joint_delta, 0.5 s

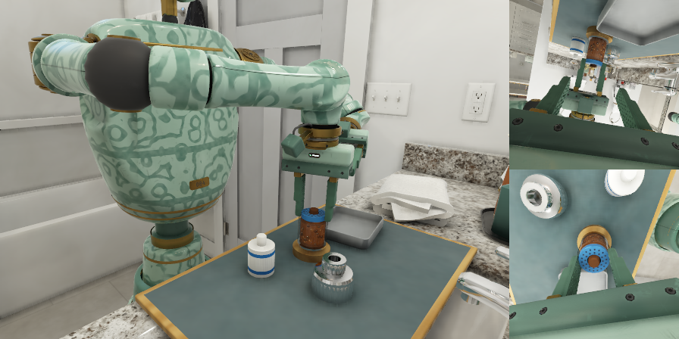R joints 93 9 -93 79 -125 104 108, 491 1 96, 0 0 -100, -94 -35 0, 41. L joints 61 66 -72 119 123 -28 139, 448 124 145, 31 -87 -38, 94 34 -1, 70. Torso joints 364. Base. Camera 781 -445 323, -67 68 -28, 71 70 1

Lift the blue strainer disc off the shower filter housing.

R556501515504526547480490 L500500500500500500499500 B500500500
